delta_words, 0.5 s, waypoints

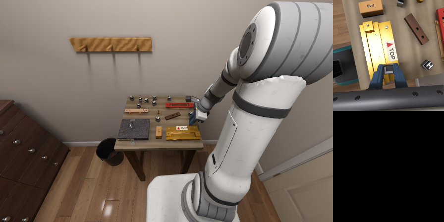R 140 572 437, -30 95 7, 10 -4 99, 20. Camera 678, 0 75 67, 100 0 0

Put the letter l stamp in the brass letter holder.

R right 16 down 23 near 35 tipnear 3 ccw 6 close 20
